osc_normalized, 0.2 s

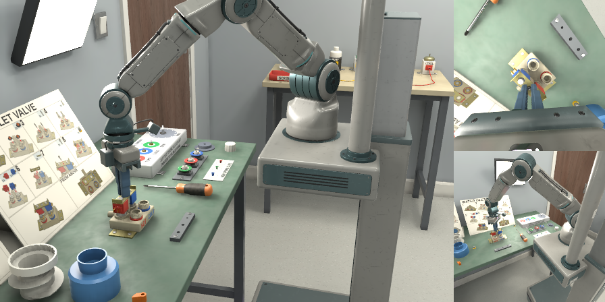R 457 394 85, 0 0 -100, -80 60 0, 7. Base. Camera -76 1350 603, 26 -90 -36, -96 -28 0

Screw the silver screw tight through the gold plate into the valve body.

[0.000, 0.000, 0.000, 0.000, 0.000, -0.007, 1.00, 0.000, 0.000, 0.000]
